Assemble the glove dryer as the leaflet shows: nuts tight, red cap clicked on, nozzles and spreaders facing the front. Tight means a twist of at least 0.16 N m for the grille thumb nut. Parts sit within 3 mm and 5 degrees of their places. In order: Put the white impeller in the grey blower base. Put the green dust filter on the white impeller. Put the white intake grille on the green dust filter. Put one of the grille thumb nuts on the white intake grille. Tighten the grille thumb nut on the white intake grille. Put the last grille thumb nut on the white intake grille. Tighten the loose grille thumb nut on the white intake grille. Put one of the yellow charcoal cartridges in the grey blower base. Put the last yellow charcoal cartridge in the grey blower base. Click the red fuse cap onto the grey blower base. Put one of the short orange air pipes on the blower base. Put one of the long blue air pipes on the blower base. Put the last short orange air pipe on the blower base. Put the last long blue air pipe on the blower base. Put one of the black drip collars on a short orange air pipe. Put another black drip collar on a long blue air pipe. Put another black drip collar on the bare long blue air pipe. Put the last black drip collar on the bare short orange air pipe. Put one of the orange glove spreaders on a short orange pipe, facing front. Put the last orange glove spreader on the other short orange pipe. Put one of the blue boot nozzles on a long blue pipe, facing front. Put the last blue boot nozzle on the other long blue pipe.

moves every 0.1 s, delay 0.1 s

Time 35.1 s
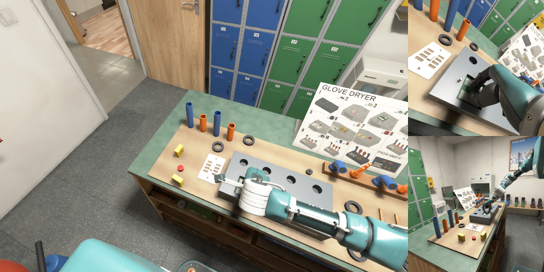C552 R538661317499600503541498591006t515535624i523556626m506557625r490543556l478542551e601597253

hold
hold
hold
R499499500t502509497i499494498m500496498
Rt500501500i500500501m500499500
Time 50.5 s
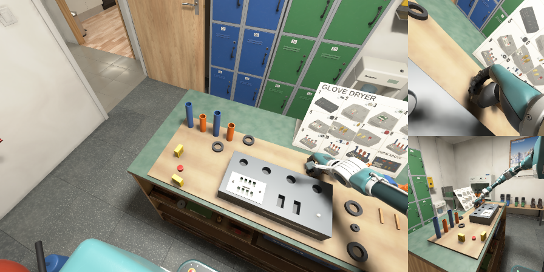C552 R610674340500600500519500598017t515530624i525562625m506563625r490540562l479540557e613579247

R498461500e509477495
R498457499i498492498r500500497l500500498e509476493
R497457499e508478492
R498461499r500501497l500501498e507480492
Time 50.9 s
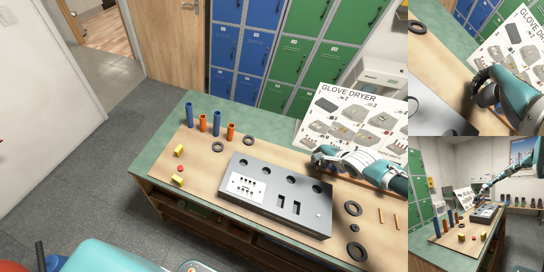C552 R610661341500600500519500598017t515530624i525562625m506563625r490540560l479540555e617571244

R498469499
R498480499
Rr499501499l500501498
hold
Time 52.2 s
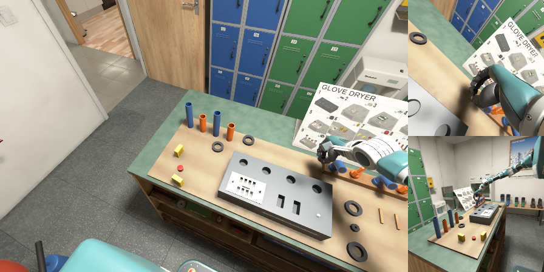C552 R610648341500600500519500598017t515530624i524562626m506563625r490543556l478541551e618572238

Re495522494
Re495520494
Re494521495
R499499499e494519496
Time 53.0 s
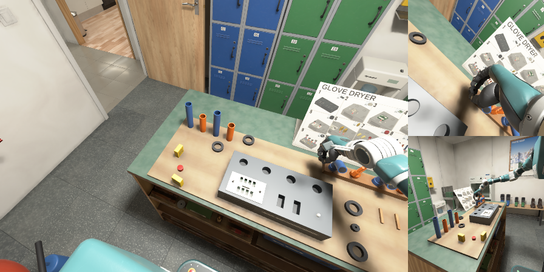C552 R610648341500600500519500598017t515530624i524562626m506563625r490543556l478541551e615585234

R487498494500494499500
R474496488500487500500
R460495481500480500500
R451493477500476500500
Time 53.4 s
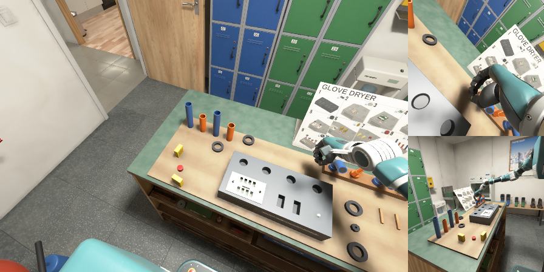C552 R604647338500600500508500600017t515530624i524562626m506563625r490543556l478541551e616584232

R445493474500473500500
R443493474500471500500
R443493474499471500500t503515496i498491497
R442493474499471501500
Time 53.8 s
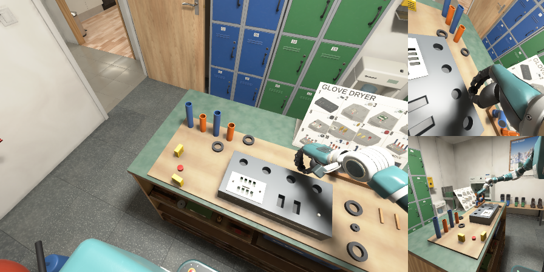C552 R583644328501600501470500595017t515530624i524562626m506563625r490543556l478541551e618583227

R442493473499471501500e501496502
R443494473500471501500
R446497475500473500500
R451504478499476500500
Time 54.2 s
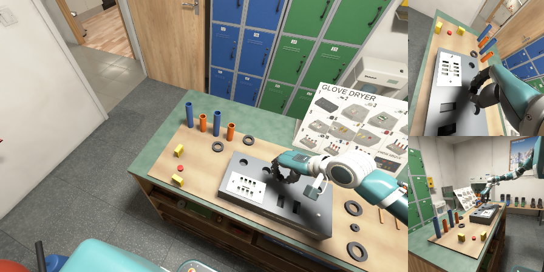C552 R561642317500600501435499576017t516530624i524562626m506563625r490543556l478541551e618582228

R467511485499484500500
R484515493499492501500
R496513498
R499507499
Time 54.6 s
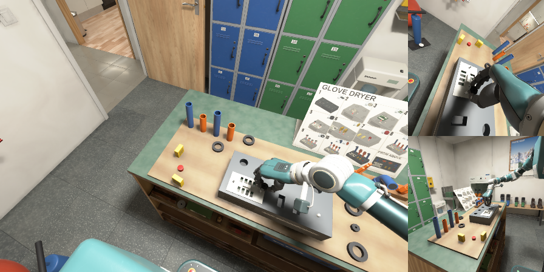C552 R550646312500600500422500562017t516530624i524562626m506563625r490543556l478541551e616585231

hold
hold
R498500500
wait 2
Rt501515496
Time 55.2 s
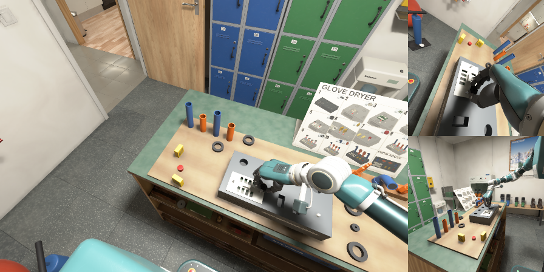C552 R550648312499600499422500562017t516530624i524562626m506563625r490543556l478541551e616586231

hold
hold
R498504499
R498509500
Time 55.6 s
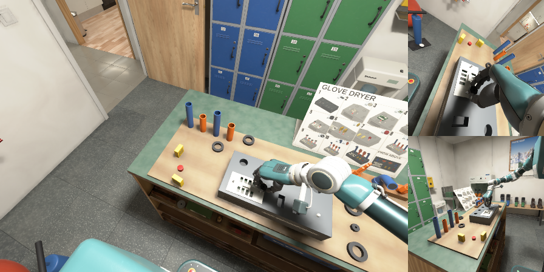C552 R550648312499600499422500562017t516530624i524562626m506563625r490543556l478541551e616586231

R498512500
R498509501499499500500
R498505500
R499502500500500500500
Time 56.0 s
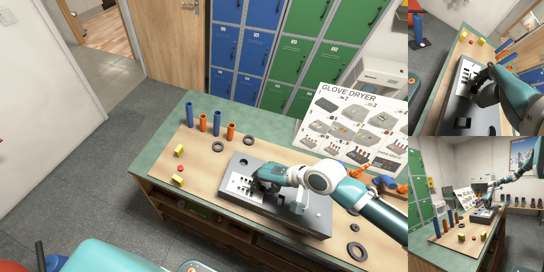C552 R549652312499600498421500561017t516530624i524562626m506563625r490543556l478541551e615588232

R499500499
hold
hold
R499501500
R499503500
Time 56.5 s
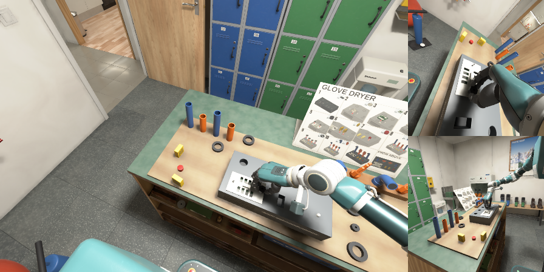C552 R549652312499600499421500562017t516530624i524562626m506563625r490543556l478541551e615588232

R498505499
R498506499
R498506499
R499506499
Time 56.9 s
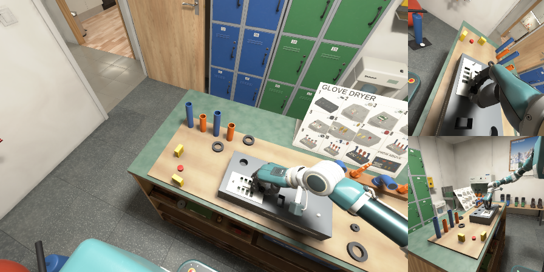C552 R549654312499600499421500562017t515530624i524562626m506563625r490543556l478541551e614589232

R499506499
R499504500
hold
R499500499
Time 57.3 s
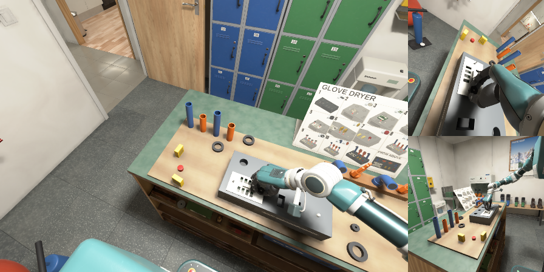C552 R549656312499600499421500562017t516530624i524562626m506563625r490543556l478541551e614590232

hold
R499500500
hold
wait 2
R499500499501510499500
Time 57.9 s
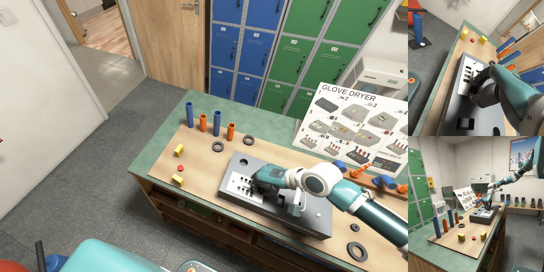C552 R549656312499600499421500562017t516530625i524562626m506563625r490543556l478541551e614590232

R499500499501520499500
R499500499501533499500e492521479
R499501499500543499500
R499501499500551499500
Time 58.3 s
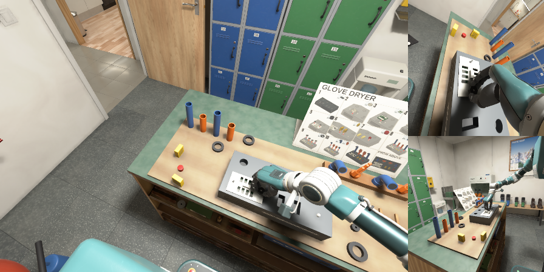C552 R549656312500600499439500579017t515530625i524562626m506563625r490543556l478541551e613593228

R499501500501554499500
R499501500501556499500
R500501500501557499500
R500501501500555499500
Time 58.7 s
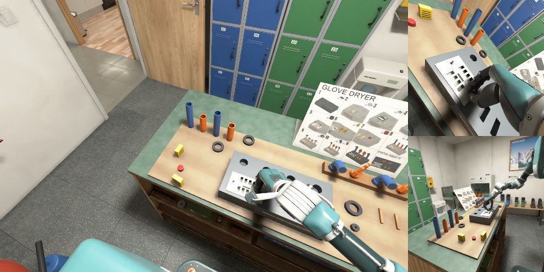C552 R549656312499600500508500600017t515530625i524562626m506563625r490543556l478541551e603609224

R500501500500551499500t501512497i498493498m500495499
R500501500499542499500t500505499i499498500m500499500e461525520
R500501500499531499500t500501500i500501500m500501500
R500501500499517499500t500499500i500502500m500502500
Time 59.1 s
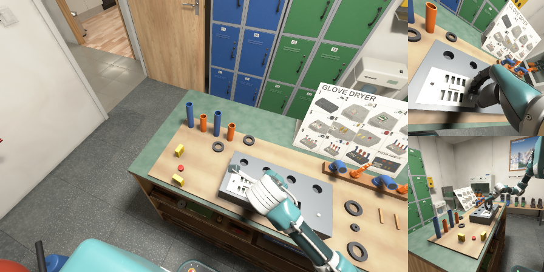C552 R550656312499600501570500571018t515529625i524562626m506562625r490543556l478541551e586623230

R499500499499507499500t501500500i500503500m500503500
Rt501499499i500503500m500503500
Rt501497499i500506500m500505500r500499501l500500501
Rt500494499i500507500m500506500r500498504l500499503
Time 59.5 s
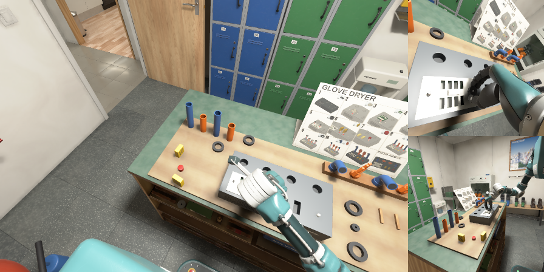C552 R550656312499600500581500559023t515526625i524564626m506565625r490543556l478541551e581625233

Rl501497504
Rt500498500r500499506l501498505
hold
hold
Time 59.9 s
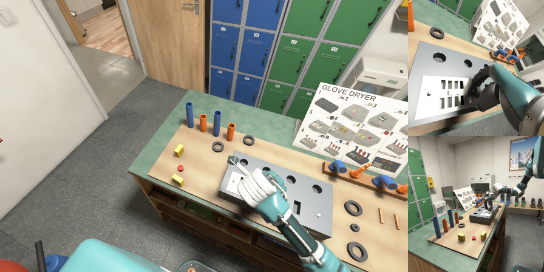C552 R550656312500600500580500559034t515521624i524571626m506571625r490541559l478539554e581625233

R498499499500490500500t500501500r500500502l500500502
R497499498501478500500r500500502
R498499498501465500500r500500502l500500502e536480483
R499500499500455500500r500500502
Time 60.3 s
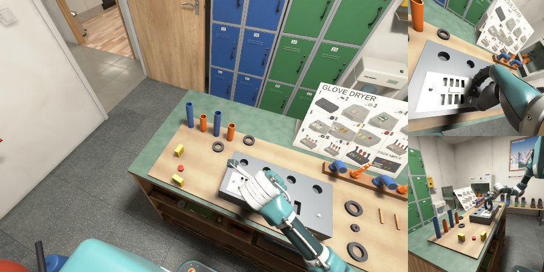C552 R550656312500600500571500570034t515522624i524571626m506571625r490541564l478539558e585624230

R499499500499447500500l501500501
R499499500500443500500r500499501e547454484
R499498499500442501500
R500499499500444502500
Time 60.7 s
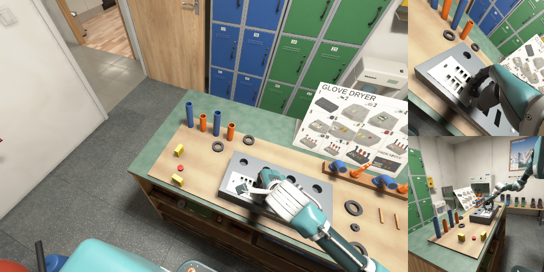C552 R549656312501600499510500600034t515522624i524571626m506571625r490541566l479539559e602610224

R499498500500448502500
R499498501501452502500e520463518
R499498502501455502500e516460528
R500499501500457501500
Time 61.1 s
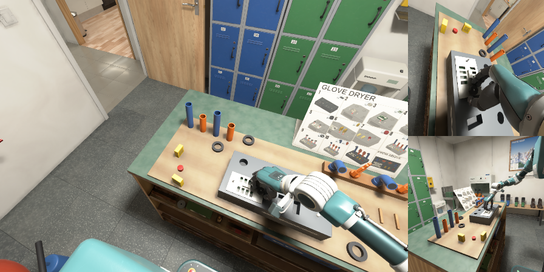C552 R549656312500600500440500580034t515522624i524571626m506571625r490540566l479539559e613594228

R500498501500457500500
R498499500499454501500
R498499500500448501500e487501539
R498499500500442501500
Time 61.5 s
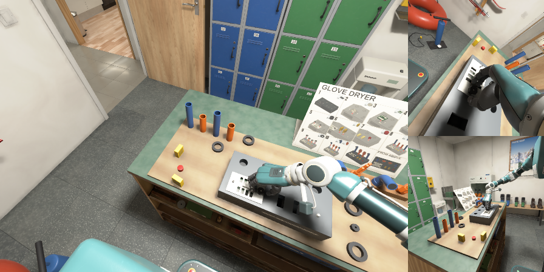C552 R550656312500600500405500531034t515522624i524571626m506571625r490540566l479539559e613586239

R498499501500440500500
R498499501499439500500
R498499500499439499500e471495549
R498499499500441499500
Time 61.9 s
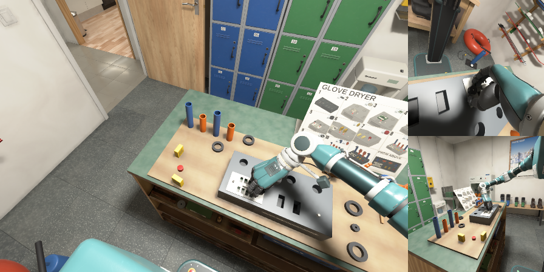C552 R549656312499600500412500452034t515522624i524571626m506571625r490540566l479539559e605587257

R498499499500444499500
R499500499499451499500e476492530
R499499500499461499500
R499499500500474499500
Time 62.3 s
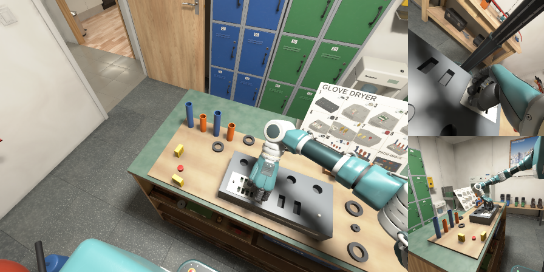C552 R549655311499600500471500404034t515522624i524571626m506571625r490540566l479539559e595584271

R499500499500487499500
hold
hold
R499500500
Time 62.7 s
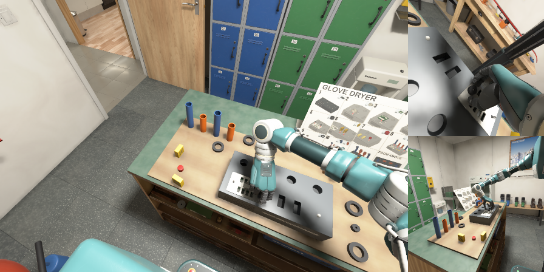C552 R549655312499600500495500400034t515522624i524571626m506571625r490540566l479539559e592583275

hold
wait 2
R499501499t500504500i500494500m500495500
R499502499
R499502500t500504500i500494500m500495500
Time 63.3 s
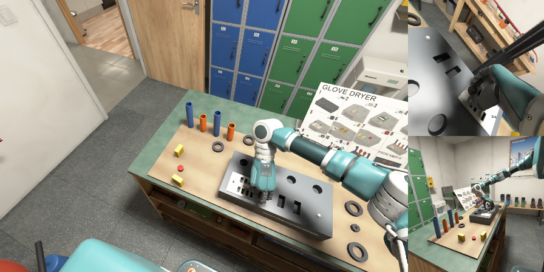C552 R549656312500600500495500400032t515523624i524570626m506570625r490540566l479539559e592583275

R498501500501501499500t500504500i500493500m500495500
R499500500501510499500i500498500m500495500
R499499500500521500500t500504500m500495500
R499500500500534500500t500504500m500499500
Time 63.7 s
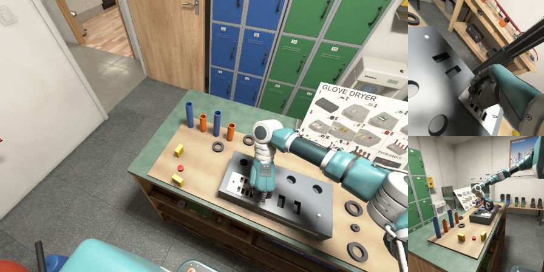C552 R549656312501600500490500401021t515528624i525565626m506564626r490540566l479539559e592584274

R499500500500544500500t500501500i499499499e519505477
R500500499500553500500t501504499i499494498m500496498
R500499499500558500500t502509497i499491498m500493497r500500497l500500498
R500499498501560500500t502513496i498490497m499491496e530503454
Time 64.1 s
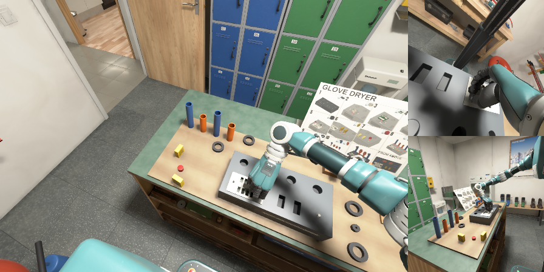C552 R550656312501600500437500422019t514529624i524565626m507564626r490540566l479539559e600586265

R500499498501560500500i498491498m499492497r500500497l501500497
R499499498501561500500t503514496r500500497l501501497
R499499499500560500500r500500497
R499499498500554500500r500500497l500500498
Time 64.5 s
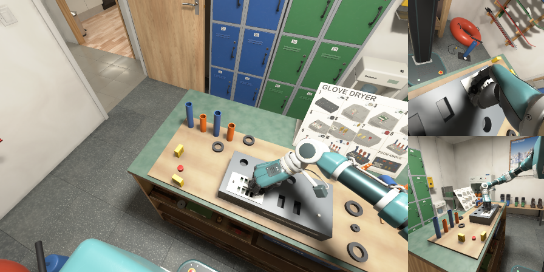C552 R550657312501600500400501495017t514530624i524563626m506562625r490540562l479539556e610587247

R498499498501548500500r500500497l500500498
R497500498501545500500e503511467
R497499498501545500500r500501497l500501498e492531464
R497500498501546500500e481546463
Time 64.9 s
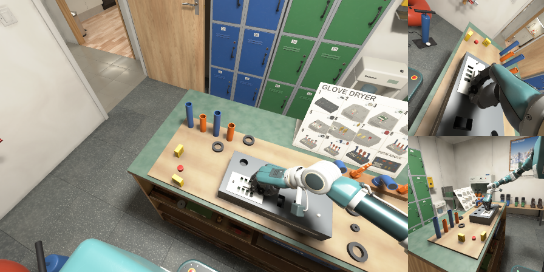C552 R549657312500600499421501561017t514530624i524563626m506561625r491540559l479540553e614588233

R497500498501549499500
R497500498500552499500r499501499l500501499
R497500498500556499500
R497500499500559499500
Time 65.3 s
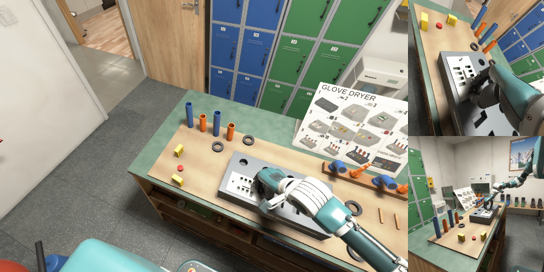C552 R549657312499600499476500597017t514530624i524563626m506562625r490541557l479541552e606604222

R497500499501558498500t504514496r500502499
R497500499500555498500
R497500499500547499500t502507499i500496499m500497499r500501500
R497500499500537499500t499500500i500499500m500501500r500499500
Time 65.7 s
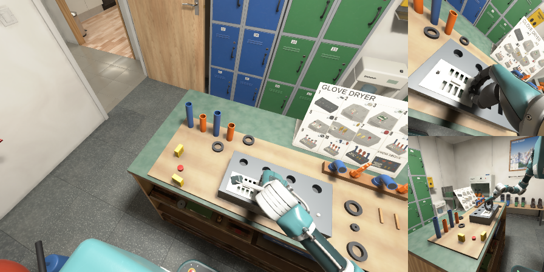C552 R550656312499600500553500585017t514530624i524563626m506561625r490543556l478541551e588622225

R497500499500524499500t500499500i500501500
Rt500499500i499502500m500501500r500499500
R498500499499503499500t501498500i499502500m500501500
R498500499t501497500i500503500m500502500
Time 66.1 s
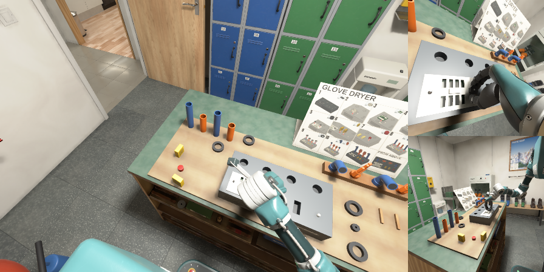C552 R550656312499600501580500560021t513528624i524564626m506564626r490542556l478541551e577628229

Rt501493500i500508499m500508499r500499504l500500502
Rt501495500i500507499m500508499l500499503
Rt501497500i500504500m500505500r500499507l501497504
R499499500500496500500l501498505
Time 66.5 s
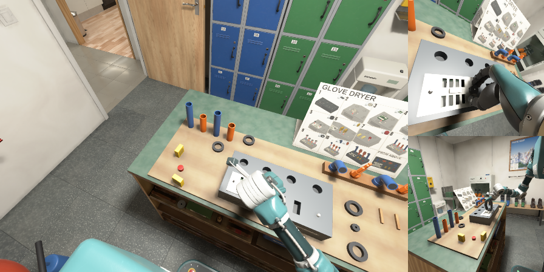C552 R549657312500600500580500560033t514523624i523571625m506570625r490541559l478541553e577628230

R499498500500487500500r500500504l500500503
R499497499500476500500r500500502l500500503
R499497499500463500500r500500502e540478484
R499498499500452500500l500500502
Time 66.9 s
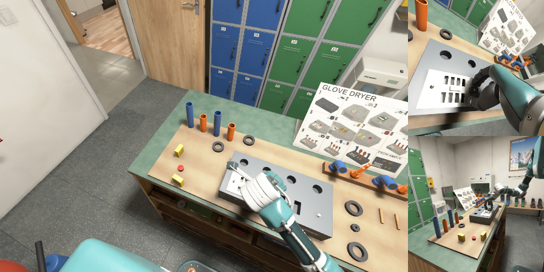C552 R549656312500600500569500573034t514522624i524572626m506572625r490540564l478539558e581626227

R500499500500445500500l500500501
R499499500500442501500
R499499500500442501500
R499499500500445502500
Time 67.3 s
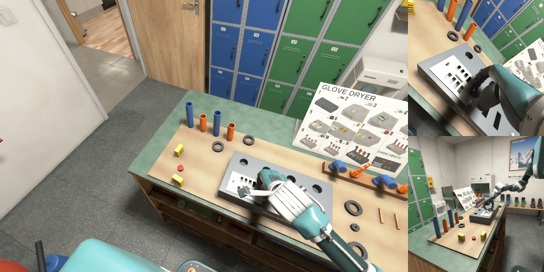C552 R549656312501600499503501600034t514522624i524572626m506572625r490540566l478539559e600612222

R499498500500450502500
R499498501500454502500e521464520
R499498501500455501500
R500499501500454501500
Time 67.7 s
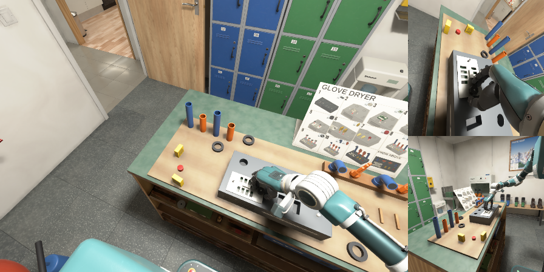C552 R549656312500600499437501577034t514522624i524572626m506572625r490540566l478539559e611597226

R499499500500453501500
R499499500500449501500
R498499500499444501500
R497499501499440501500
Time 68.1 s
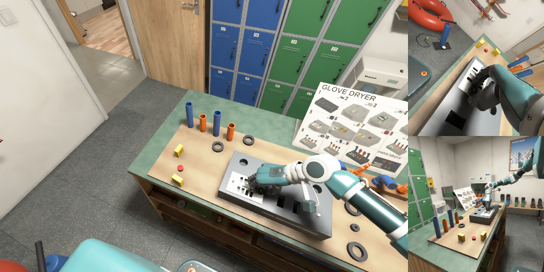C552 R550656312501600500402501522034t514522624i524572626m506572625r490540566l478539559e611593238

R497499501499440500500t501501500i500497500m500498500
R498500500500442500500t501505500i500493500m500495500e476494548
R498501499500446499500m500495500
R499501499499456499500t500504500i500493500m500495500
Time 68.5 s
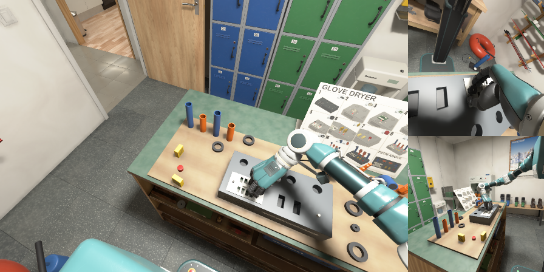C552 R549656312499600500417500444031t515523624i524569626m506570625r490540566l478539559e602592257

R499501499499468499500t500504500i500493500m500495500
R499501499499489499500i500498499m500495500
R500500500500510499500t500504500m500495500
R501500500500530499500t500499500m500495500
